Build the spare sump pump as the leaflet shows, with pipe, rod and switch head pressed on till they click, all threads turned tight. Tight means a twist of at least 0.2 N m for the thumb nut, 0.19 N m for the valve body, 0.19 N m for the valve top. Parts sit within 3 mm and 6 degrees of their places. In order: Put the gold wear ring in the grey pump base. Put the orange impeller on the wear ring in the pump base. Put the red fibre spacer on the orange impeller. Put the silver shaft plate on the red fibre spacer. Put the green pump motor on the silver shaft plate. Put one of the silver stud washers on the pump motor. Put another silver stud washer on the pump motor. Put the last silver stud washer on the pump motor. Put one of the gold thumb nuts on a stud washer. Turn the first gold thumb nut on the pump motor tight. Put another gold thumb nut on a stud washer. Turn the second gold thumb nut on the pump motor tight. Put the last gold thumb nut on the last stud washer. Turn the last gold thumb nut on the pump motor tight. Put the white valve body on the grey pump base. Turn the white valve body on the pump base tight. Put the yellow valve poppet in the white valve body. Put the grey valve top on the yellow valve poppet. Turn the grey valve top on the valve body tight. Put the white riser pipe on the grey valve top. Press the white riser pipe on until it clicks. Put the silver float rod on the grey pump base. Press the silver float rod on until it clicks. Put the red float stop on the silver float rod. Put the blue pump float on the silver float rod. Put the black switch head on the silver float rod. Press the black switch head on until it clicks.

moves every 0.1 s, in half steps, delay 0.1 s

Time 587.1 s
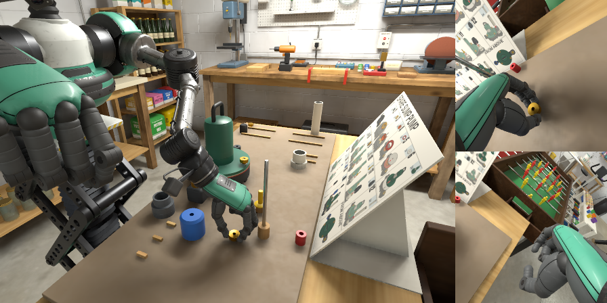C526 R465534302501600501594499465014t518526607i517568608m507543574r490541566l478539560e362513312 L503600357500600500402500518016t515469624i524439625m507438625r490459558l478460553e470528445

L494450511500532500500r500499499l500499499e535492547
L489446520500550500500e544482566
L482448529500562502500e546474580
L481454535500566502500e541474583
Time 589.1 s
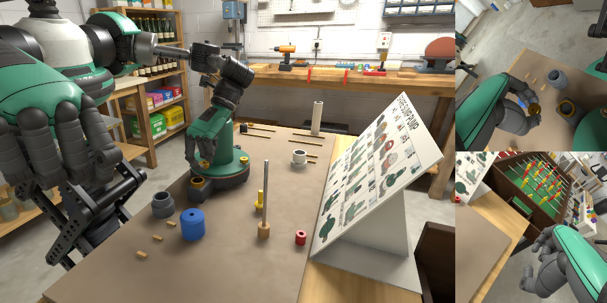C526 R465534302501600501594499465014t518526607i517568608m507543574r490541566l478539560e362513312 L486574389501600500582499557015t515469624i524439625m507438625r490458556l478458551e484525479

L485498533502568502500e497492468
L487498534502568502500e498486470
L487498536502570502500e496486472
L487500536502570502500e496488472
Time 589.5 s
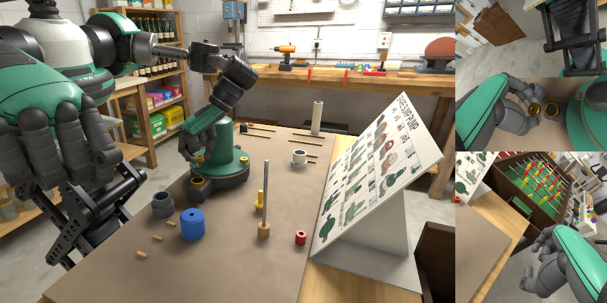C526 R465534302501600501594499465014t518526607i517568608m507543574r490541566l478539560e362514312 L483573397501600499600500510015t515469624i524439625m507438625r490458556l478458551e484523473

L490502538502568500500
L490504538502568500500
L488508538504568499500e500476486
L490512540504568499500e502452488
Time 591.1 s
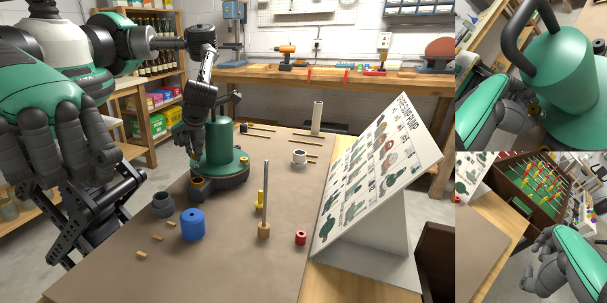C526 R465534302501600501594499465014t518526607i517568608m507543574r490541566l478539560e362514312 L478583414501600501550501413015t515469624i524439625m507438625r490458556l478458551e483513468

L500510498
L498508500
L500506500
L500504500
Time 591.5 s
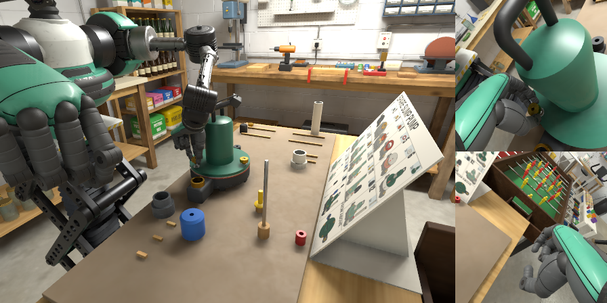C526 R465534302501600501594499465014t518526607i517568608m507543574r490541566l478539560e362514312 L478585414501600502549501413015t515469624i524439625m507438626r490458556l478458551e483514468

hold
hold
Lt504475491m499514494r500499499
hold
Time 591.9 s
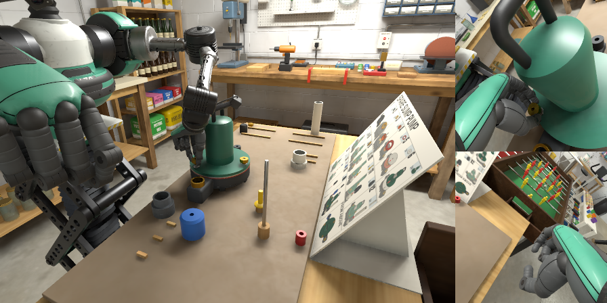C526 R465534302501600501594499465014t518526607i517568608m507543574r490541566l478539560e362514312 L478585414501600502549501413015t515469624i524439625m506438625r490458556l478458551e483514468

L500504502
L500510502500506500500
L500508500500546500500
L500502498500580500500e492466473
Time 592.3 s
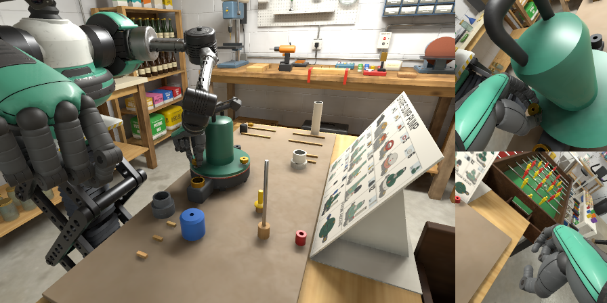C526 R465534302501600501594499465014t518526607i517568608m507543574r490541566l478539560e362514312 L478586414501600501537501407015t517469624i524439625m506439625r490457556l478458551e483514467

L500500500500562500500t501475490m499512494e493458479
hold
hold
Lt499479492i498511496m500510495
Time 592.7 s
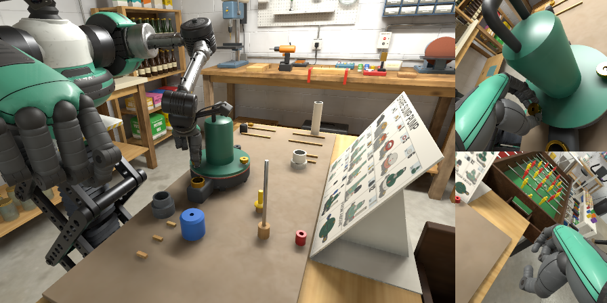C526 R465534302501600501594499465014t518526607i517568608m507543574r490541566l478539560e362514312 L478586414502600501510501401015t517469624i524439625m505439625r490457556l478458551e482509464

Lt499484495i498508497m500508497
Lt500494499i500503499m500503499
Lt501500500i500499500m500499500
Lt501501500i500499500m500499500
Lt501501500i500498500m500498500
Lt500502500i500498500m500498500
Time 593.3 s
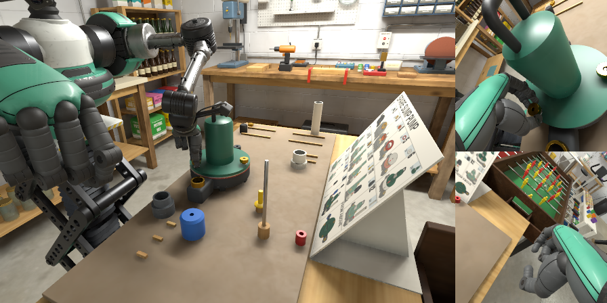C526 R465534302501600501594499465014t518526607i517568608m507543574r490541566l478539560e362514312 L478586414502600501511501401020t517472625i524436625m505436625r490457556l478458551e482509464

Lt500503500i500496500m500496500
Li500497500m500497500
Lt499501500r500501502l500500502
Li500499500m501499500r500502506l500501503
L498500500502502498500t498500500r500501505l501503504
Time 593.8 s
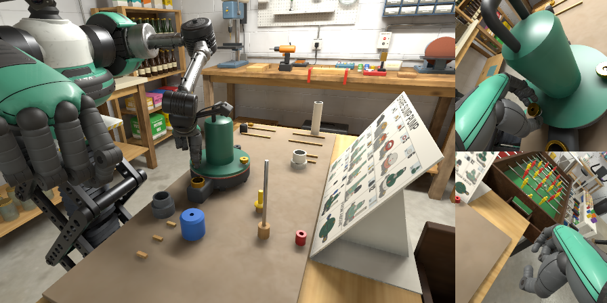C526 R465534302501600501594499465014t518526607i517568608m507543574r490541566l478539560e362514312 L478586414502600501511501401026t517474625i524433625m505433625r490458557l478458552e482509464

L496500501508502487500r500501503l501502505
L494498499517494477500r500502504l500500503
L496498499515462481500l500500503
L498498498507426491500e497518494
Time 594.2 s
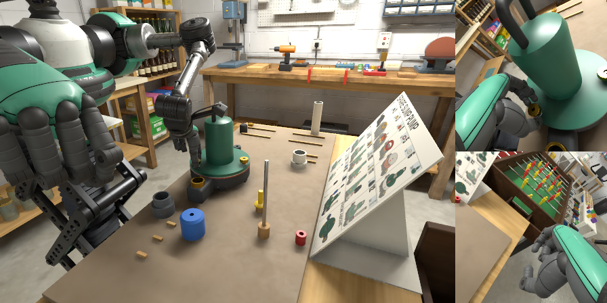C526 R465534302501600501594499465014t518526607i517568608m507543574r490541566l478539560e362514312 L477586414512599509516508402026t515474625i524433625m506433625r490460563l478460557e480510459

L500500500502408498500r500500502
L504500499500406500500t500497500i500503500m500503500r500499502l501500501
L502502500498406500500t500494500i500505500m500505500e516518538
L502500500498412500500t500499500i500505500l500500501
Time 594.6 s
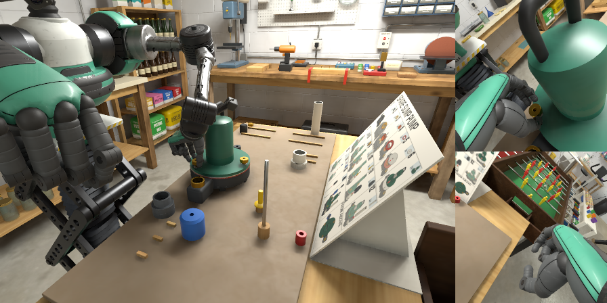C526 R465534302501600501594499465014t518526607i517568608m507543574r490541566l478539560e362513312 L477586414504598518574509433024t515474625i524434626m506434625r490460566l479461559e482515464

L502498502498444500500i500506500m500505500
L501498504498486500500i500506500m500505500
L498500502500544500500i500506500m500505500e492492471
L496500501500592500500t501491498i499502499m500502499
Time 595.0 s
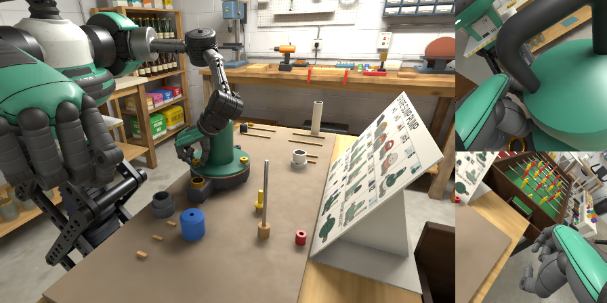C526 R465533302501600501594499465014t518526607i517568608m507543574r490541566l478539560e362514312 L478586414499599517589508456019t514474625i524440626m506439626r490460566l478461560e482515466

L498500500500612500500t501480494i498505497m500506496r500500497l501500498e483476452
L498498500502616500500t500481495i498506498m500506497r500500498
L496498503502618500500t499496499i500503499m500503499r500500499l500500499e488462475
L496498503502602500500t499504501i501501501m500500501r500500502l499500501
